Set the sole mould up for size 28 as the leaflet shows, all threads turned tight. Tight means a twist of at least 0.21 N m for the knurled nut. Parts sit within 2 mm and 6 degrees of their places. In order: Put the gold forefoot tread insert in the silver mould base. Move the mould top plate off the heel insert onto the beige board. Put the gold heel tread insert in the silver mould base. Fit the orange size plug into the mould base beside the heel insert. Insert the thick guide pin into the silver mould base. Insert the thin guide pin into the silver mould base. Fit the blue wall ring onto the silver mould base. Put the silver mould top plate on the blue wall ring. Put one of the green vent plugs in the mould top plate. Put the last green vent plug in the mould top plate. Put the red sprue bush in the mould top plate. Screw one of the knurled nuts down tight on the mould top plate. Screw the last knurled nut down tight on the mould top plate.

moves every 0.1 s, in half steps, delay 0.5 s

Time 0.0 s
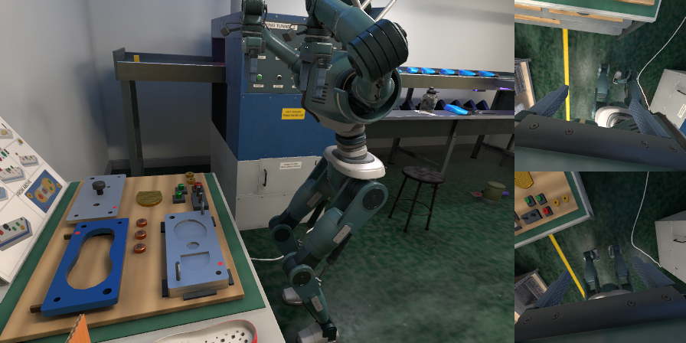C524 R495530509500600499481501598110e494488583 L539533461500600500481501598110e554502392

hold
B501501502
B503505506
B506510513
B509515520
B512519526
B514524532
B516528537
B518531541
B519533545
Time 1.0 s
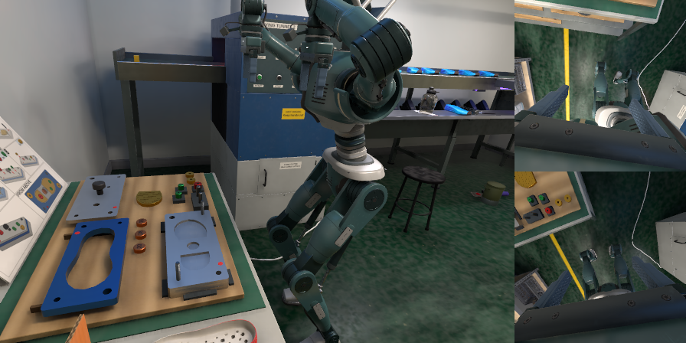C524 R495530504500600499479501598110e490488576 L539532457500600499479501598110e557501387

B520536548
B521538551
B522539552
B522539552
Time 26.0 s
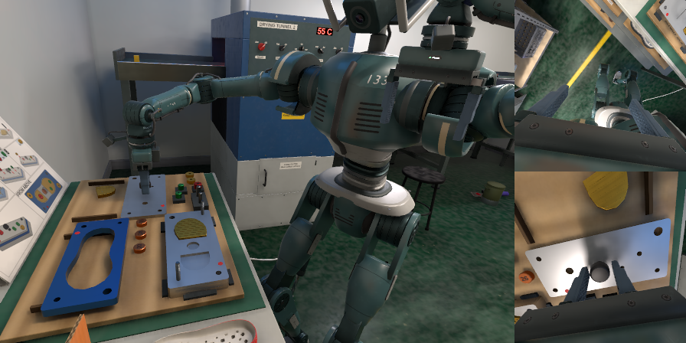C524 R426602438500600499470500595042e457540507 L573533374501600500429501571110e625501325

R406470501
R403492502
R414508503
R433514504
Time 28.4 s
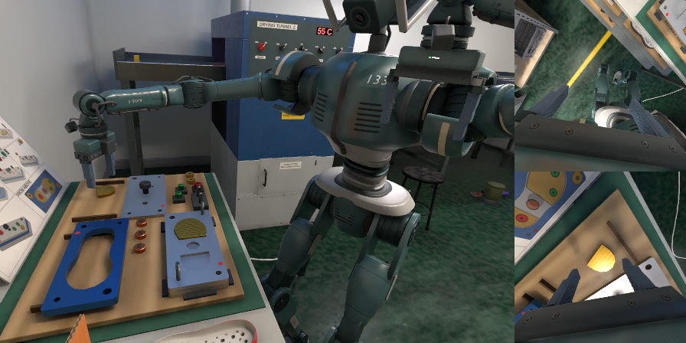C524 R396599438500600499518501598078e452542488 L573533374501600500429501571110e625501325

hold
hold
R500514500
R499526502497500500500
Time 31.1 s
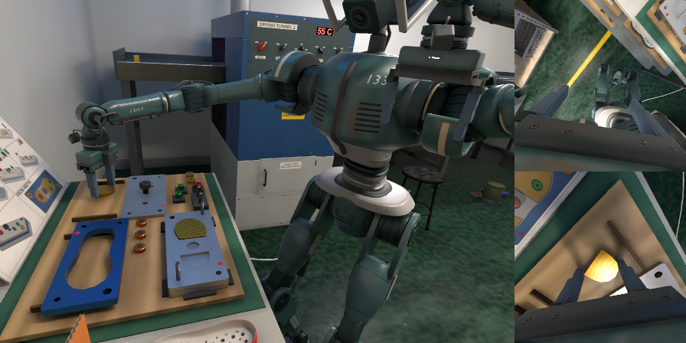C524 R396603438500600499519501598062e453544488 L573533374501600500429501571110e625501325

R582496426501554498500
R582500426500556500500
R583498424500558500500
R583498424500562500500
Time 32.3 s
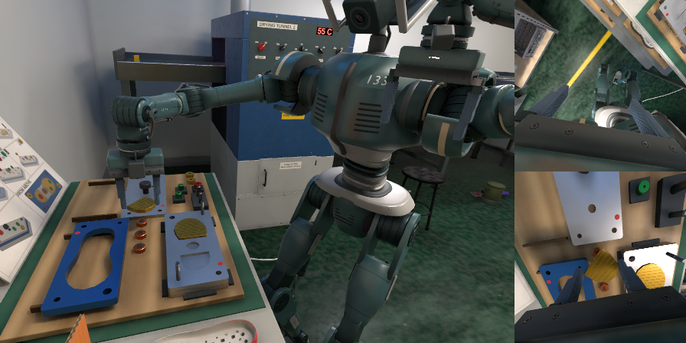C524 R442592395500600500597500525062e453546470 L573533374501600500429501571110e625501326

R574502430500542500500
R562510444500532500500
R549516456500524500500
R527520475498514499500
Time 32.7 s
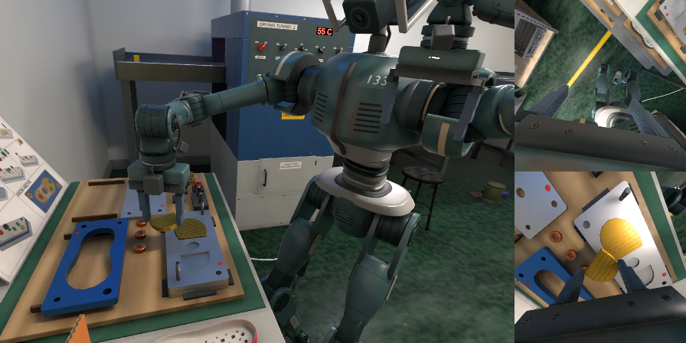C524 R460592379500600499599500484062e457549454 L573533374501600500429501571110e625501326

R509518491
R500514500
R499506502
hold
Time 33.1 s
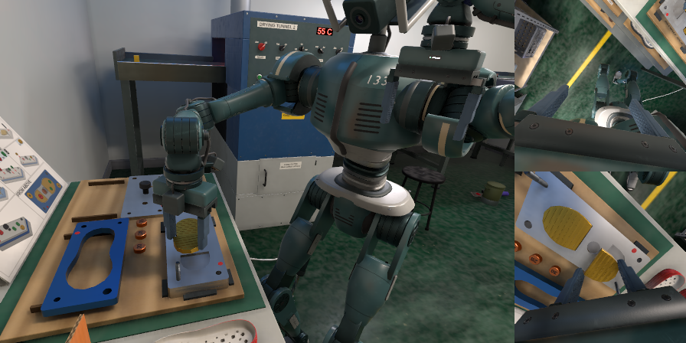C524 R474595367500600500591500459062e464551441 L573533374501600500429501571110e625501326

R500500500
hold
hold
hold
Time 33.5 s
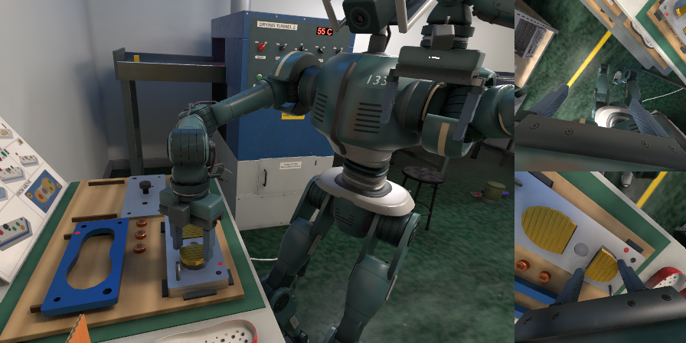C524 R475598366501600499590499457062e465552440 L573533374501600500429501571110e625501326

R502500501502502501500
R503504500
R501506498
R500506500
R500504500
R500504500
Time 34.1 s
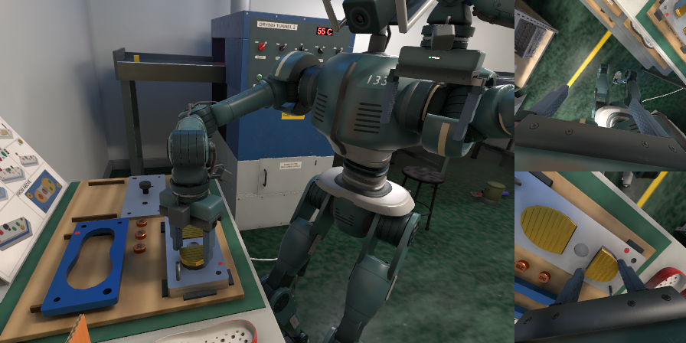C524 R475598366501600499590499457062e465552440 L573533374501600500429501571110e625501326

R500508500
R500512500
R500508500
hold
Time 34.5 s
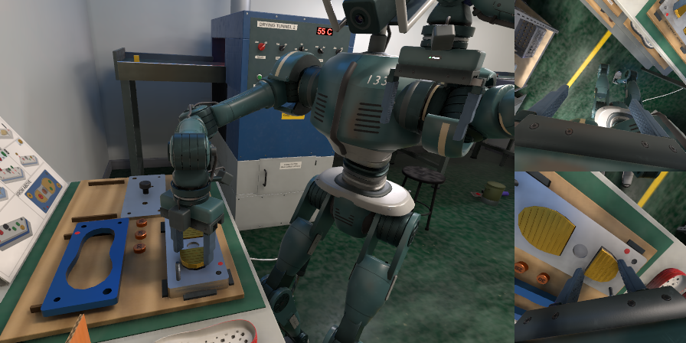C524 R475599366500600500590500457062e465553440 L573533374501600500429501571110e625501326

hold
hold
R500500500499500502510
R500500500499500502508
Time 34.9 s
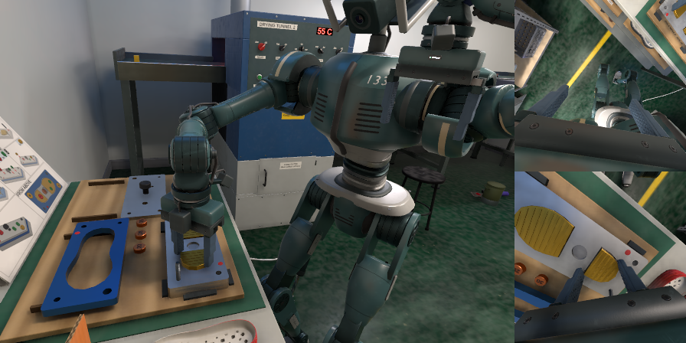C524 R475601366500600500590500457062e465554440 L573532374501600500429501571110e625501326

hold
hold
hold
hold
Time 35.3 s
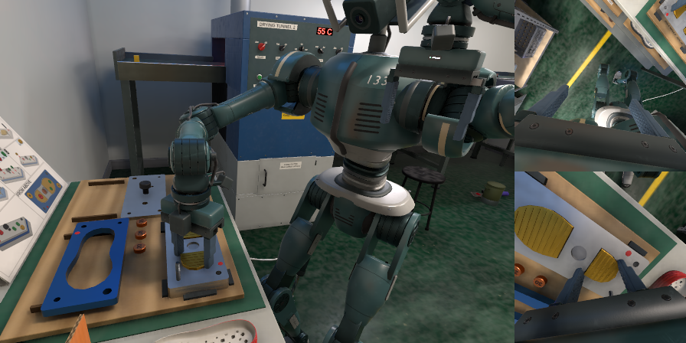C524 R475601366500600500590500457062e465554440 L573533374501600500429501571110e625501326

R500488500
R496476502500494500500
R478468514500470500500
R459470527500444500470
R448480534500430500500
R450490536501424498500
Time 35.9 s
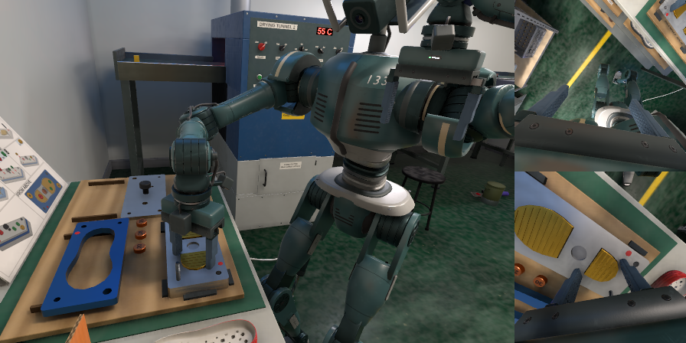C524 R475601366500600500590500457070e465554440 L573533374501600500429501571110e625501326

R452496532501424498500
R453500531500422500500
R455500532500422500500
R455498532500422500500
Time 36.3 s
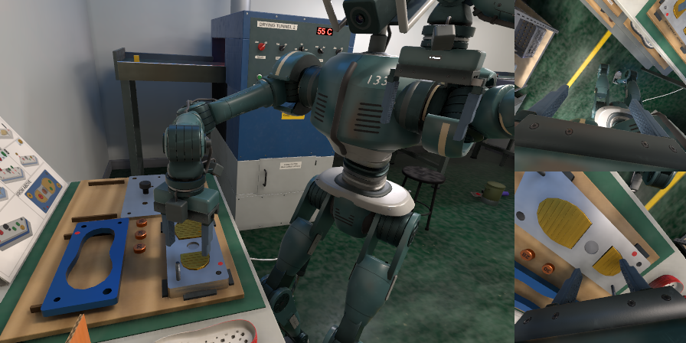C524 R470595370499600499599500483059e461549445 L573533374501600500429501571110e625501326

R456500530500424500500
R453502531500424500500
R451504534500422500500
R450504533500424500500
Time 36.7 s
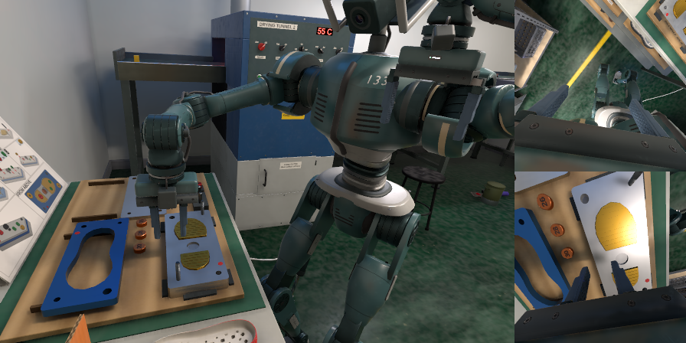C524 R459594377500600499592501539040e457546453 L573533374501600500429501571110e625502326

R452510532500432500500
R457516529500446500500
R474518519500466500500
R490516507
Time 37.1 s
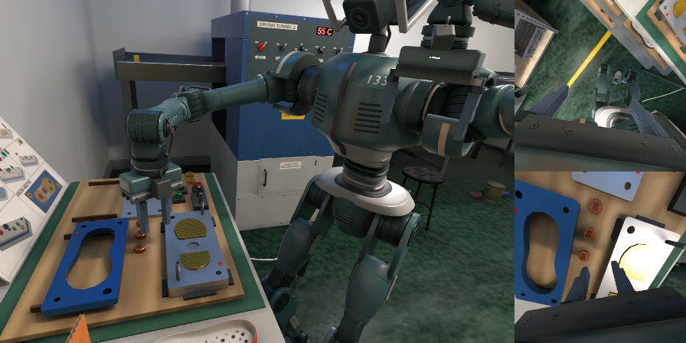C524 R449594383500600499557501582040e454544460 L573533374501600500429500571110e625501326

R500512500502496501500
R501508498
R501504498500500500500
hold
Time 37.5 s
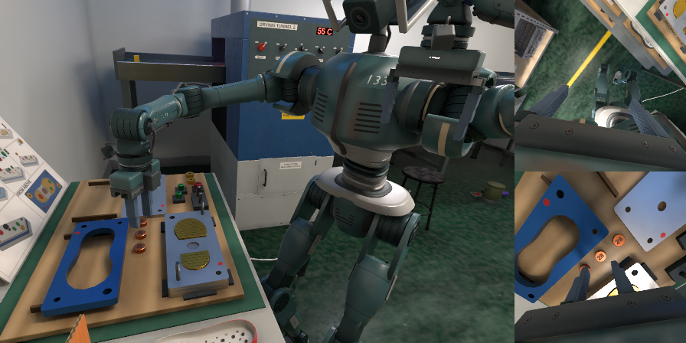C524 R440597390500600499515501599040e453544465 L573533374501600500429501571110e625501326

hold
R503506500
R504514498
R501524498500498500500
